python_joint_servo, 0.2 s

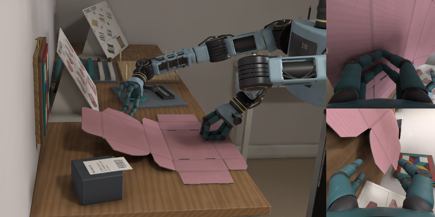R joints 65 38 -77 44 -28 55 85, 668 -199 72, 41 83 -36, 16 33 93, 75, tips 19 -46 131, 19 45 131, -19 46 131, -19 -46 131. L joints 88 -1 -118 112 -141 89 127, 395 -46 13, 68 2 -73, 73 1 68, 0, tips 19 8 132, 19 -4 126, -19 -2 128, -19 10 132. Torso joints 665. Base. Camera 814 1454 661, -16 -93 -34, -99 15 6
right.servo_j([1.134, 0.662, -1.337, 0.772, -0.481, 0.960, 1.489])
right.gripper.move(0.075)
right.move_thumb(0.019, -0.046, 0.131)
right.move_index(0.019, 0.045, 0.131)
right.move_middle(-0.019, 0.046, 0.131)
right.move_ring(-0.019, -0.046, 0.131)
left.servo_j([1.529, -0.016, -2.062, 1.961, -2.455, 1.562, 2.212])
left.gripper.move(0.000)
left.move_thumb(0.019, 0.008, 0.132)
left.move_index(0.019, -0.004, 0.126)
left.move_middle(-0.019, -0.002, 0.128)
left.move_ring(-0.019, 0.010, 0.132)
torso.move(0.665)
base.move(0.000, 0.000, 0.000)

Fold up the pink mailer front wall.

right.servo_j([1.111, 0.618, -1.339, 0.777, -0.484, 0.898, 1.485])
right.move_thumb(0.019, -0.045, 0.130)
right.move_middle(-0.019, 0.045, 0.131)
left.servo_j([1.525, -0.014, -2.071, 1.955, -2.465, 1.550, 2.214])
left.move_thumb(0.019, 0.006, 0.131)
left.move_index(0.019, -0.008, 0.129)
left.move_middle(-0.019, -0.004, 0.129)
left.move_ring(-0.019, 0.005, 0.130)
